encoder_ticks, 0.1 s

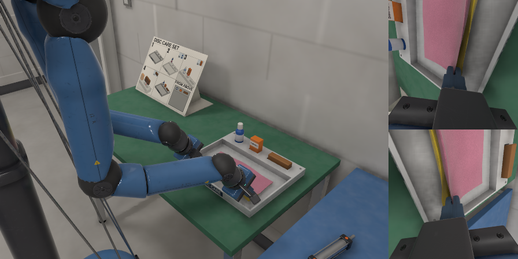R joints 13 -8 93 16 -50 -117, 506 -263 36, 60 8 -80, 79 12 60, 3. L joints -46 4 79 -33 -63 -27, 474 -36 35, 60 8 -79, -79 -11 -61, 3. Torso joints 780. Base. Camera -71 -812 766, 47 71 -53, 83 -56 -1
2191,1958,3102,2226,1474,716,3,1524,2095,2951,1671,1326,1746,3,780,0,0,2048

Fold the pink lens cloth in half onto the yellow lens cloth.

2190,1958,3100,2225,1477,716,5,1524,2096,2950,1672,1326,1747,6,780,0,0,2048
